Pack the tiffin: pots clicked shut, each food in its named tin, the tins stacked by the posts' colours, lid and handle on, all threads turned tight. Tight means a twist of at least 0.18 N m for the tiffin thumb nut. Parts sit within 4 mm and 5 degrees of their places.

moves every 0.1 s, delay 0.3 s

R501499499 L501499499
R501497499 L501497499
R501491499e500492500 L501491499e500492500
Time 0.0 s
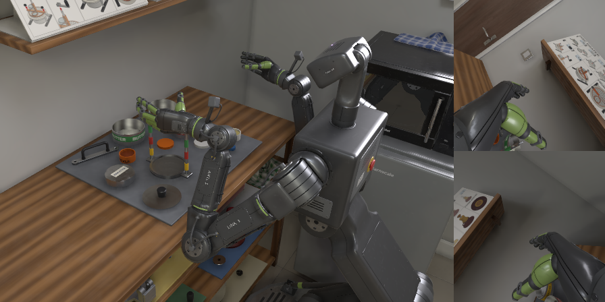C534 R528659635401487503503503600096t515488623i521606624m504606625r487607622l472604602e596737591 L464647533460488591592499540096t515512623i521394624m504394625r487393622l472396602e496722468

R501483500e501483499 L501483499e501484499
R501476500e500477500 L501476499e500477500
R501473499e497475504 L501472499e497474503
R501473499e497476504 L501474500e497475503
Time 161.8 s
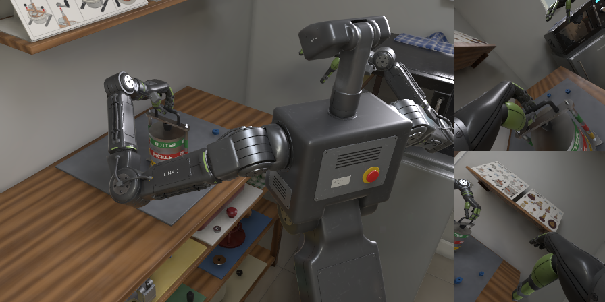C534 R582647599435571528435429528096t515487623i521605624m504606625r487607621l473601604e676680549 L464672564523592531450539423005t515463623i523443625m506443625r490457556l478458551e452678471

Lt500504500i500495500m500495500
Lt500511500i500489500m500489500r500502503l500502504
Lt500509500i500491500m500491500r500501503l500501503
Lr500502506l501502506
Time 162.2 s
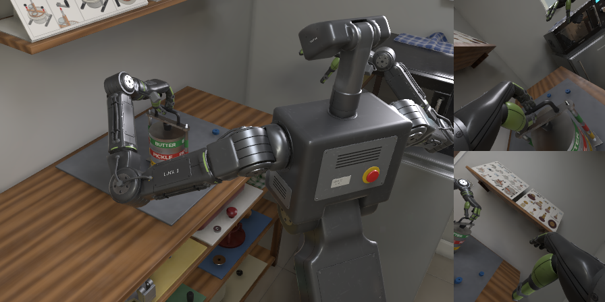C534 R582647599435571528435429528096t515487623i521605624m504606625r487607621l473601604e676680549 L464672564523592531450539423012t515466624i523440625m506440625r490457556l478458551e452678471

Lr500501503l501501504
Lt501501501l500500503
L500498499r500500502l500500502
L499494497
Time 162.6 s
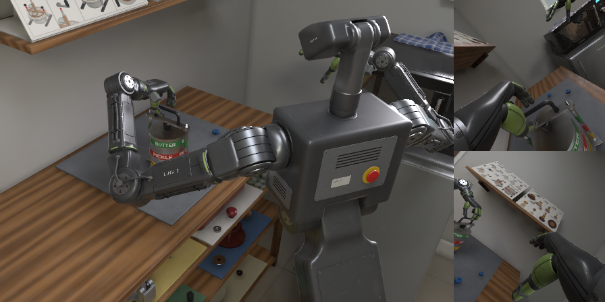C534 R582647599435571528435429528096t515487623i521605624m504606625r487607621l473601604e676680549 L464672564523592531450539423029t514475624i523431625m506431625r490459561l479461557e452678471

L498488495r500500502
L497481493r500500502l501500501
L495476491r500500502
L494474490
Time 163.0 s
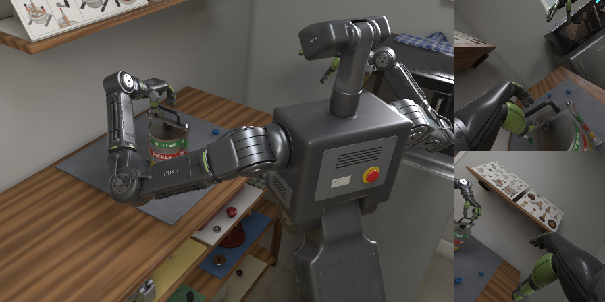C534 R582647599435571528435429528096t515487623i521605624m504606625r487607621l473601604e676680549 L463670564523592531450539423030t515476625i523431625m506431625r490459563l478461559e451677471

L497475493500499500500t500504500i501496501m500496501r500501501
L513483507499496503500r500501501
L531493523497492505500
L541504530496491506500i500499500m500499500
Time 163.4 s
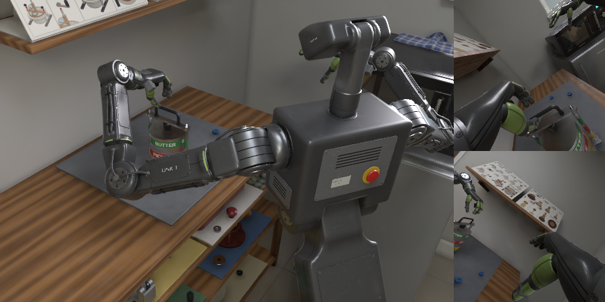C534 R582647598435571528435429528096t515487623i521605624m504606625r487607621l473601604e676680549 L461660560523592531450539423031t515476625i523430625m506430625r490459565l479461559e449672472

L542512530496490506500
L542519527496490506500
L540523524496490506500
L539527521495490506500
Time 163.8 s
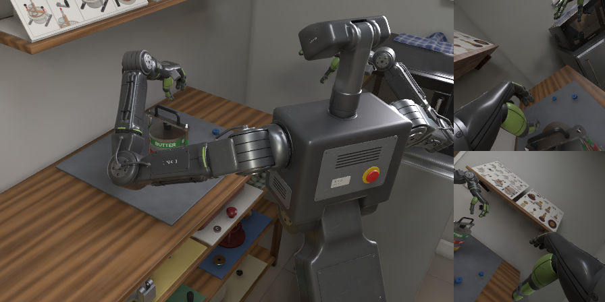C534 R582647599435571528435429528096t515487623i521605624m504606625r487607621l473601604e676680549 L476661572511595528458530415037t515479625i524427626m506427626r490460566l479461559e451671482

L538529520495491505500
L536532519495491505500
L535533518496491505500
L534535516496491504500
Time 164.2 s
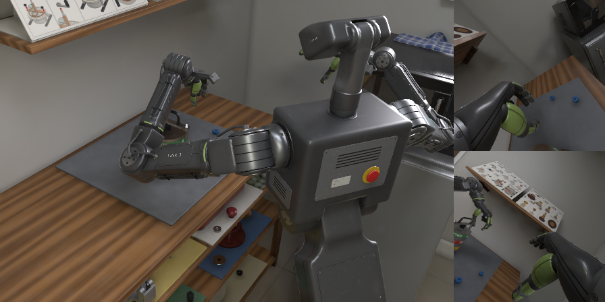C534 R582647599435571528435429528096t515487623i521605624m504606625r487607621l473601604e676680549 L494675583498598520470518407038t515479625i524427626m506427626r490460566l479461559e457674494

L532538514495491504500
L530540512495492504500
L529541511495492504500
L526542510495492503500
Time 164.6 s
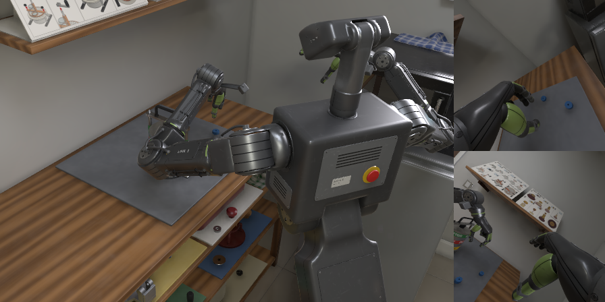C534 R582647599435571528435429528096t515487623i521605624m504606625r487607621l473601604e676680549 L509691590489599511482509402038t515479625i524427626m506427626r490460566l479461559e467680505

L522542508496493502500
L515537505497495502500
L509529502498497502500
L504516500
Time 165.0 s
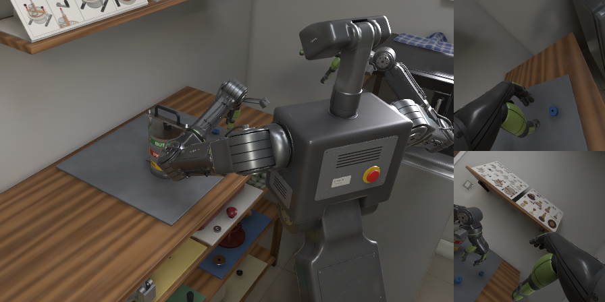C534 R582647599435571528435429528096t515487623i521605624m504606625r487607621l473601604e676680549 L519708593484599503491502400038t515479625i524427626m506427626r490460566l479461559e478687511

L501505499
hold
hold
hold
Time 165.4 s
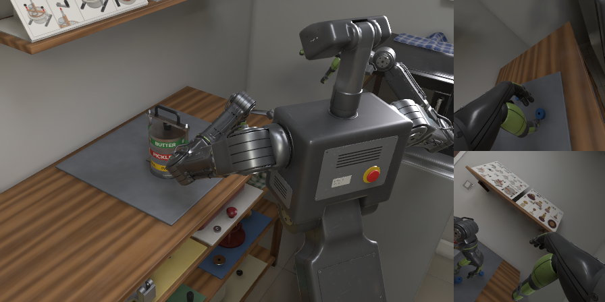C534 R582647599435571528435429528096t515487623i521605624m504606625r487607621l473601604e676680549 L521716594482598501494500400038t515479625i524427626m506427626r490460566l479461559e482690512

hold
hold
L498498499
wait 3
L498507499
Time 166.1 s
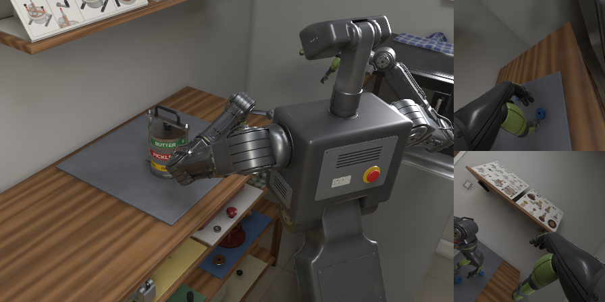C534 R582647599435571528435429528096t515487623i521605624m504606625r487607621l473601604e676680549 L521716594482598501494500400038t515479625i524427626m506427626r490460566l479461559e481690511

L497515499
L496519498
L496518499500499499500t500493500i500507500m500507500
L496514499t500497500i500503500m500502500
L498509499500500500500t500493499i499504499m500503499r500500499l500500499
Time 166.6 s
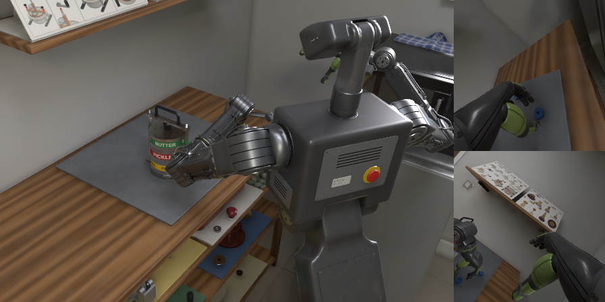C534 R582647599435571528435429528096t515487623i521605624m504606625r487607621l473601604e676680549 L520720594482598501494500400038t515479625i524427626m506427626r490460566l479461559e482692509

L499503499t500495500i500506500m500506500r500499500l500500501
Li500505500m500505500
Lt500497500i500505500m500505500r500500501l500500501
Lt500499499i500502499m500501499
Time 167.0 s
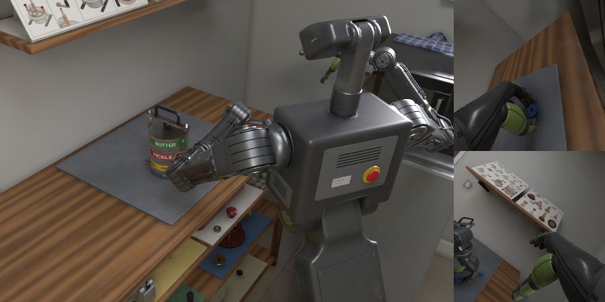C534 R582647599435571528435429528096t515487623i521605624m504606625r487607621l473601604e676680549 L519726594483599501495500400028t515474624i523432625m506431625r490460565l479461559e482693508

Lt500494498i499504499m500502499r500500499l500500499
Lt501489497i499506498m500504498r500500497l501500497
Lt501487496i499507498m500505498
L499495499t502488497r500500497l501500497
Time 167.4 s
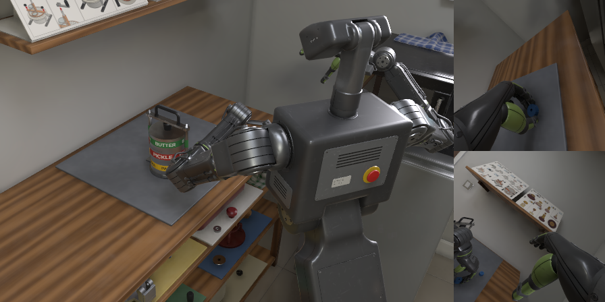C534 R582647599435571528435429528096t515487623i521605624m504606625r487607621l473601604e676680549 L519726594483599501495500400022t515472624i524435626m506436625r490460566l479461560e482693508

L499491499t501491498i499506499r500500497l501500497
L500487499t501493499i499505499m500503500r500500497
L500483499r500500497l500500498
L500480499m500502499r500500497l500500498
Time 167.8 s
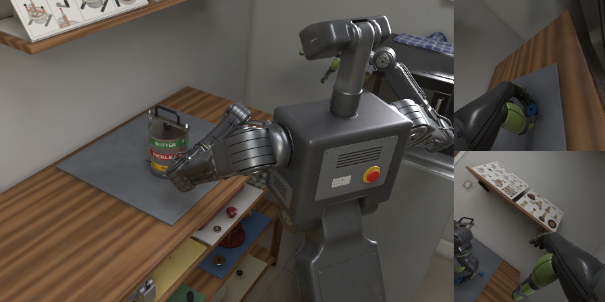C534 R582647599435571528435429528096t515487623i521605624m504606625r487607621l473601604e676680549 L519725594483598501495500400019t515470624i524435625m506437624r490460563l479461557e482693508

L500480499l500500498
L500487499
L500495498r499499498l500499498
hold
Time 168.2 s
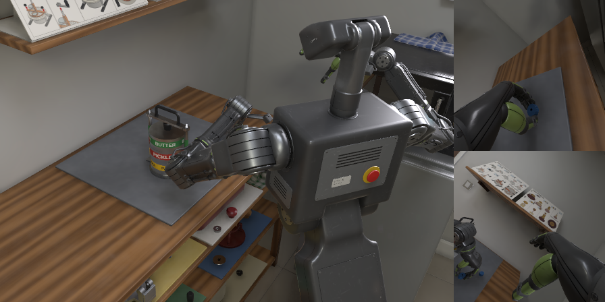C534 R582647599435571528435429528096t515487623i521605624m504606625r487607621l473601604e676680549 L519718594483598501495500400019t515471624i524435626m506437625r491460559l479461554e481690510

hold
Lr500498499l500499499
hold
L497493497
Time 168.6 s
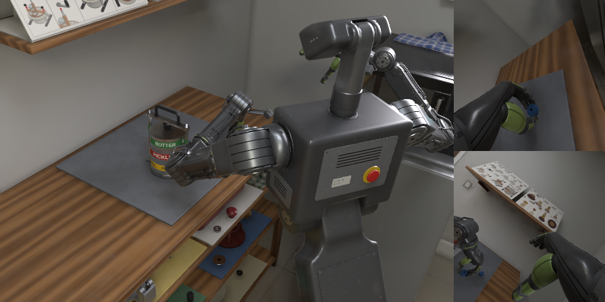C534 R582647599435571528435429528096t515487623i521605624m504606625r487607621l473601604e676680549 L519716594483598501494500400019t515470624i524435626m506437624r490459557l479459551e481690511

L493483494
L488473488
L481467482500500499500e480486494
L476464477t502491497m500503499r500499499l500499500
L474465475499500499500t502490497i499506498
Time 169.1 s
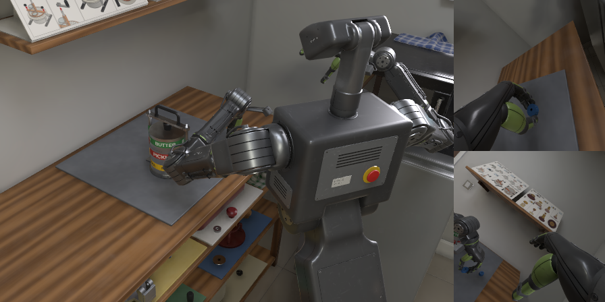C534 R582647599435571528435429528096t515487623i521605624m504606625r487607621l473601604e676680549 L516710592483598501494500400019t515470624i524435626m506437624r490458556l478459551e478688510

L474466473t502489497i499507498m500504499
L473467473
L472468472499500500500
L472469471
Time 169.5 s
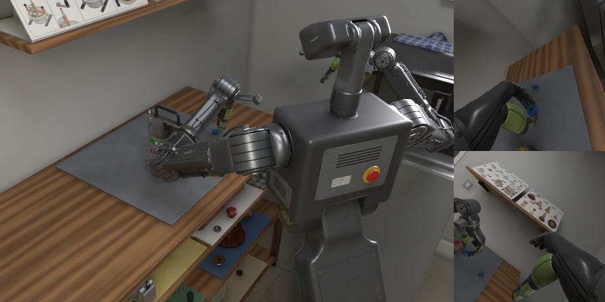C534 R582647599435571528435429528096t515487623i521605624m504606625r487607621l473601604e676680549 L506695582484599500494500400019t516470624i524435626m506437625r490457556l478458551e468682505

L472470470
L471472469
L472475469499500499500
L474479470e479481469
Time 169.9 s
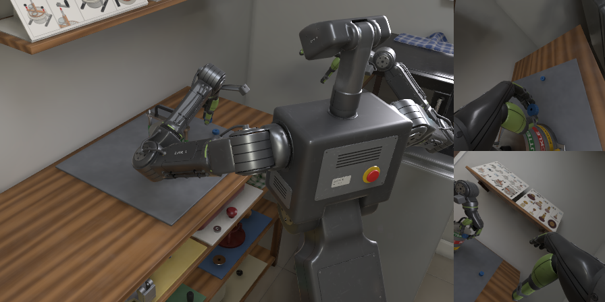C534 R582647599435571528435429528096t515487623i521605624m504606625r487607621l473601604e676680549 L494682570484599500494499400019t516470624i524435626m506437625r490457556l478458551e459676497

L477486474t501491498e480479467
L482494480t501493499i499506499m499503499
L489500487
Lt501492498i499505499m500502499
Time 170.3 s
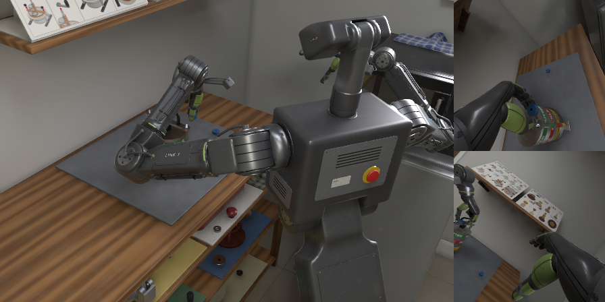C534 R582647599435571528435429528096t515487623i521605624m504606625r487607621l473601604e676680549 L482673557485599500494499400019t516470624i524435626m506437625r490457556l478458551e450668483

L500500498
hold
hold
hold
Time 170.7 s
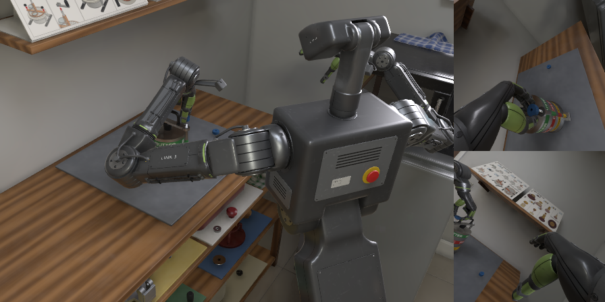C534 R582647599435571528435429528096t515487623i521605624m504606625r487607621l473601604e676680549 L479673554485599499494498400019t516471624i523435626m506437625r490457556l478458551e449667479

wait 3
L501502500
L501504500500500499500
L501505499
L500504499
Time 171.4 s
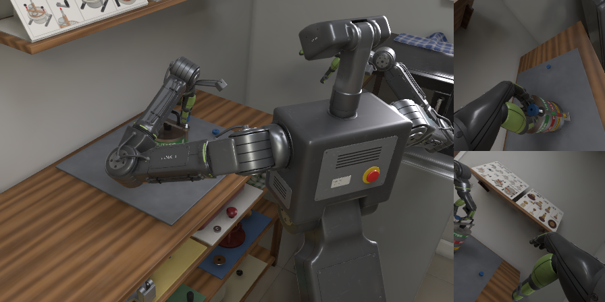C534 R582647599435571528435429528096t515487623i521605624m504606625r487607621l473601604e676680549 L479673554485599499494498400019t516470624i523435626m506437625r490457556l478458551e449667479

L500504499
L500504499
L501504499
L500503499
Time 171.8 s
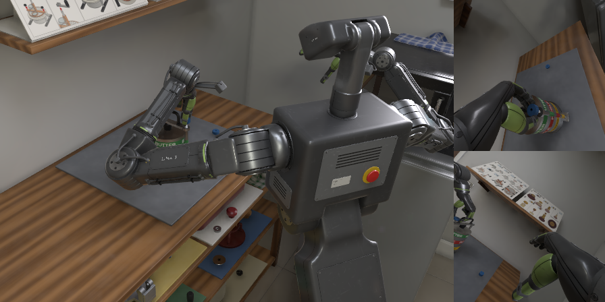C534 R582647599435571528435429528096t515487623i521605624m504606625r487607621l473601604e676680549 L480676554486599499494498400019t516470624i523435626m506437625r490457556l478458551e449669477

L500503499
hold
L500500499
Lt500490497i500506498m500503499
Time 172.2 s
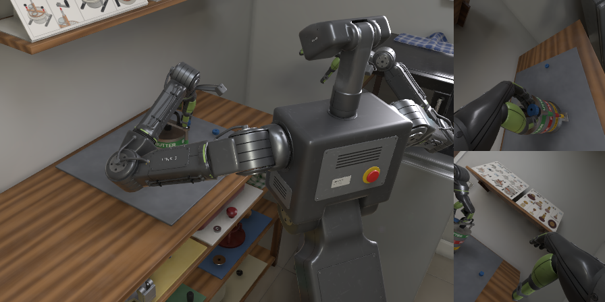C534 R582647599435571528435429528096t515487623i521605624m504606625r487607621l473601604e676680549 L480678554486599499494498400019t516471624i523435626m506437625r490457556l478458551e449669477

Lt500492498i500505499m500502500
Lt500490497i500505498m500502499
L500500499500504499500
L500500498500524500500t501485495i499508497m499505498
L500500498499546500500t501486496i499507498m500504499
L500500498499556500500t501485496i498509498m500505498
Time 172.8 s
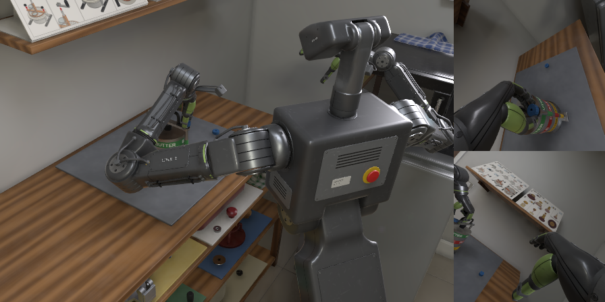C534 R582647599435571528435429528096t515487623i521605624m504606625r487607621l473601604e676680549 L480678554487599499492498400019t515471624i524436625m506438624r490457556l478458551e449669476

L499500497500558500500t502483495i498511497m500506498
L499500497500559500500t502481494i498512497m500508497
L499500497500555500500t502483494i498513496
L499500497500535500500
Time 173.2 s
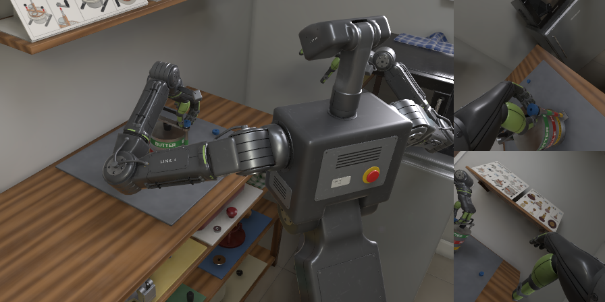C534 R582647599435571528435429528096t515487623i521605624m504606625r487607621l473601604e676680549 L480678554490599508426498433018t515469624i524434625m506438624r490457556l478458551e448669475

hold
hold
hold
L499500498t501487496i499509497m499506497
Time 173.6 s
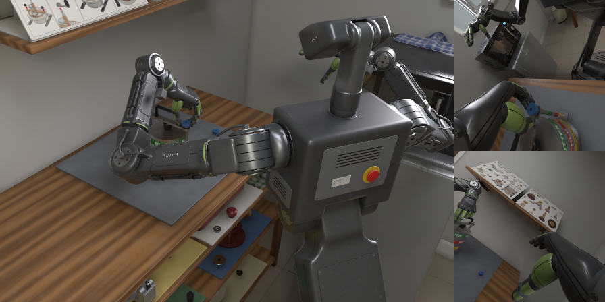C534 R582647599435571528435429528096t515487623i521605624m504606625r487607621l473601604e676680549 L480678555496599513402499480018t515469624i524435625m506438624r490457556l478458551e450669484

Lt500495499i500503499m500502499
L499500499500500500500t500501500i500499500m500499500
Lt500503500i500497500m501497500
Lt500505500i499495500m500495500
Lt500508500i499493500m500491500r500502504l501502503
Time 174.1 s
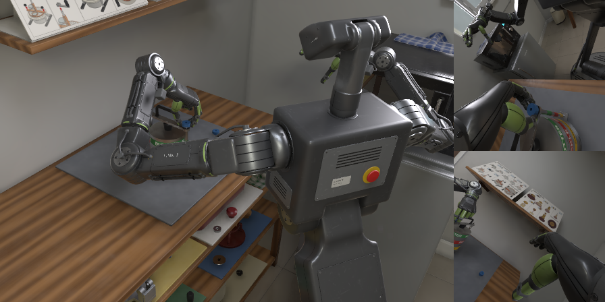C534 R582647599435571528435429528096t515487623i521605624m504606625r487607621l473601604e676680549 L480678554496599513402499480019t515469624i524434625m506437624r490457556l478458551e450669484

Li499495500m500491501l500501503
Li500499500m500495501r500502507l500501504
L501497499m500499501r500500504l500501502
L500493499t500501501m500501500r500500503l501502504
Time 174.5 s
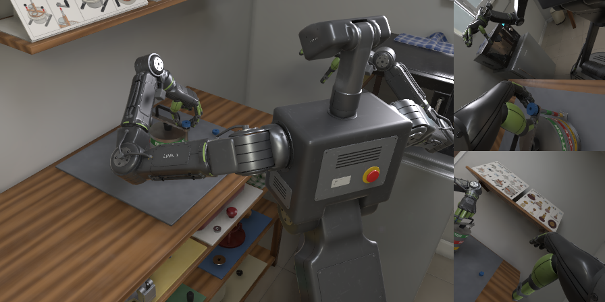C534 R582647599435571528435429528096t515487623i521605624m504606625r487607621l473601604e676680549 L479678554496599513402499480032t515476624i524428625m506430624r490458558l478459552e450669484

L500487499r500500502
L500480498r500500502l501501503e496485503
L502474498t500501500i500499500m500499500r500500502
L507468496501496494500r500500502l500500502
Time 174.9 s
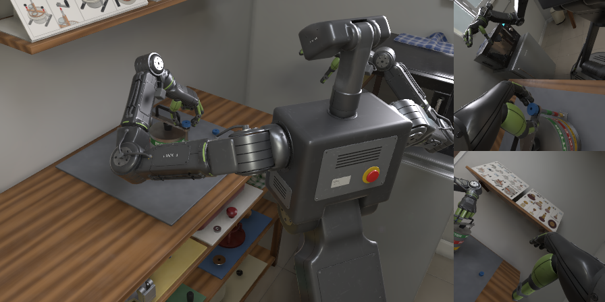C534 R582647599435571528435429528096t515487623i521605624m504606625r487607621l473601604e676680549 L479677554496599513402499480036t515479624i524428625m506427625r490459563l479461556e450668485

L515464494502493488500
L519466493503492486500r500501501
L522471493504491486500
L525476494505490485500
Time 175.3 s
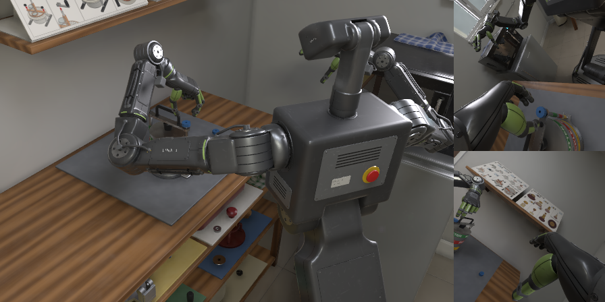C534 R582647599435571528435429528096t515487623i521605624m504606625r487607621l473601604e676680549 L482665553502599514403505476038t515480625i524427625m506427625r490459565l479461559e449662486

L526479495506490485500
L527481498506490486500
L528483501506490487500
L529485505507489487500
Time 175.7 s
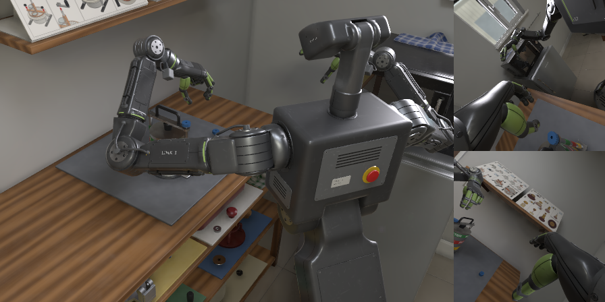C534 R582647599435571528435429528096t515487623i521605624m504606625r487607621l473601604e676680549 L494652551522595523412530462038t515480624i524427625m506426625r490460566l479461560e448664482

L529488510507488488500e501507495
L527494517507487489500e503508500
L524499524507486490500
L520505530507486492500
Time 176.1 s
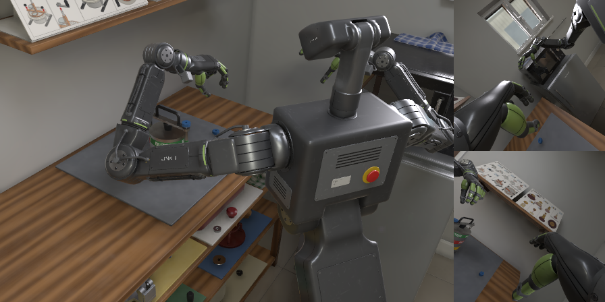C534 R582647599435571528435429528096t515487623i521605624m504606625r487607621l473601604e676680549 L505646553534588535425547454038t515480624i524427625m506426625r490460566l479461560e449667479

L515510533506485494500
L509515534505484494500
L504518534505483495500
L501520533501482498500
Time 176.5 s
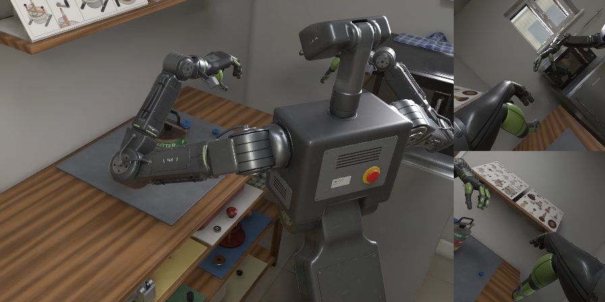C534 R582647599435571528435429528096t515487623i521605624m504606625r487607621l473601604e676680549 L515646566536579550443561445038t515480624i524427625m506426625r490460566l479461560e452673483

L499521532497482501500
L496522532495482502500
L495524531494483502500
L494524529493483502500
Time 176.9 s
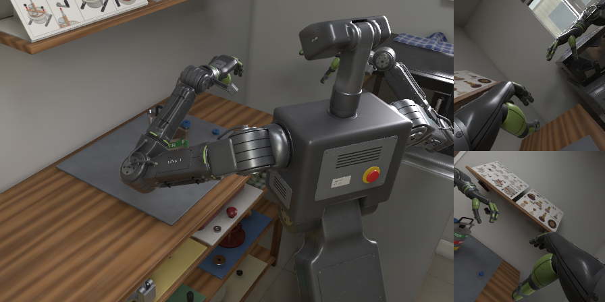C534 R582647599435571528435429528096t515487623i521605624m504606625r487607621l473601604e676680549 L516655583524576560463564433038t515480624i524427625m506426625r490460566l479461560e458679490

L493524527492483501500
L493524525490484501500
L494523523489485501500
L494523522489486500500
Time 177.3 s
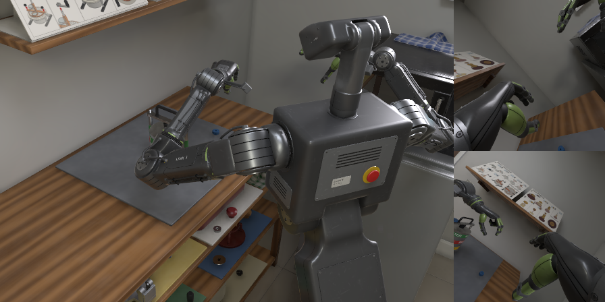C534 R582647599435571528435429528096t515487623i521605624m504606625r487607621l473601604e676680549 L514665594509582556478557421038t515480624i524427625m506426625r490460566l479461560e466684500

L493524521489486500500
L492525520489486499500
L493525519489486498500
L493527518489486498500
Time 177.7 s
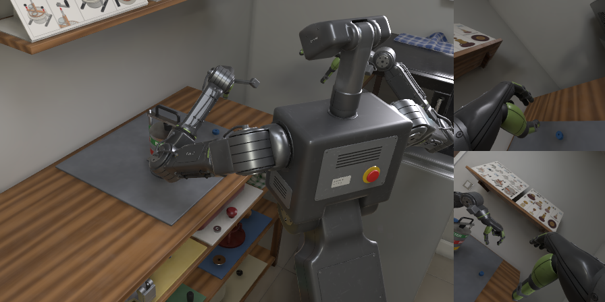C534 R582647599435571528435429528096t515487623i521605624m504606625r487607621l473601604e676680549 L511676605498590543497543410038t515480624i524427625m506426625r490460566l479461560e474684510

L492529518488487497500
L492531517488487497500
L492533515489487496500
L493538513490487495500
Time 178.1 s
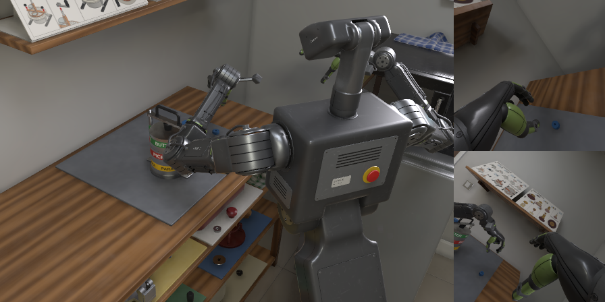C534 R582647599435571528435429528096t515487623i521605624m504606625r487607621l473601604e676680549 L508688613493597525517526405038t515480624i524427625m506426625r490460566l479461560e483682518

L494541512490488495500
L496538508492490496500
L497530503495493497500
L498517500498496499500
